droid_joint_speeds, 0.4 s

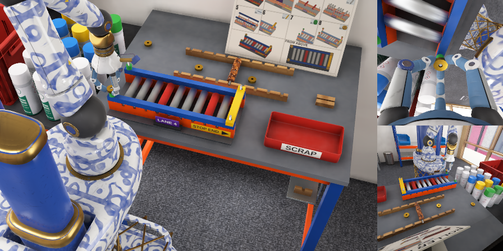R joints -84 22 -72 139 34 39 174, 329 93 101, -1 0 -100, -99 14 1, 24, tips 0 -19 146, 18 10 146, -17 11 145. Torso joints 538. Base. Camera -529 -518 1077, 61 25 -75, 36 -93 -1

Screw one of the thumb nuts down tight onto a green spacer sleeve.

[-0.23, 0.61, -0.46, 0.00, 0.69, 0.43, -0.08, 0.94, 0.000, 0.000, 0.000, -0.007, -0.002, -0.005, 0.000, 0.000, 0.000, 0.003, 0.000, 0.000, 0.000]
